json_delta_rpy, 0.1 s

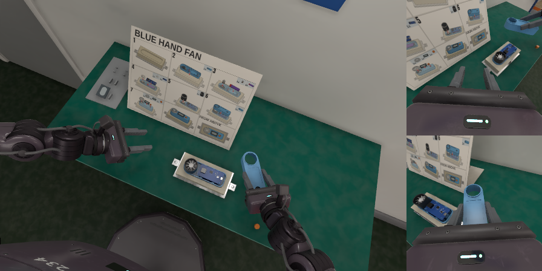R 442 -217 104, 70 42 -57, 52 -85 0, 49. L 404 133 131, 55 -57 -61, -72 -69 0, 43. Base. Camera 227 -87 776, 38 9 -92, 38 -92 6

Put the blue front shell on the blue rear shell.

{"right": {"position": {"x": -1.6, "y": 10.1, "z": 1.3}, "rotation": {"roll": -0.1, "pitch": 0.0, "yaw": 3.7}, "grip": 0.39}}
